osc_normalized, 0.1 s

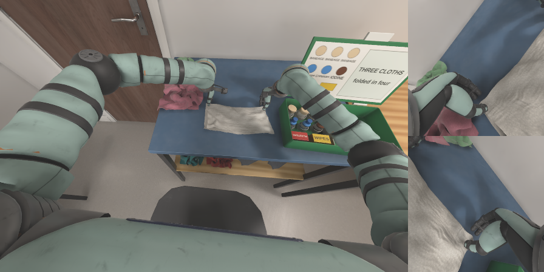R 575 -216 845, -20 -2 -98, 97 12 -21, 21, tips 13 22 104, 17 57 105, 3 56 106. L 578 32 844, -21 2 -98, -97 9 21, 21, tips 13 -23 105, 17 -56 105, 4 -56 105. Base. Head 6 54. Camera 135 6 1340, 46 6 -89, 10 -99 -1

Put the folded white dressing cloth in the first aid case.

[-0.004, -0.001, 0.033, 0.000, 0.000, 0.000, 0.48, 0.000, 0.000, 0.000, -0.001, -0.008, 0.001, 0.000, 0.000, 0.000, -0.004, 0.002, 0.030, 0.000, 0.000, 0.000, 0.49, 0.000, 0.000, 0.000, 0.000, 0.000, 0.000, 0.000, 0.000, 0.000, 0.000, 0.000, 0.000, 0.000, 0.000]
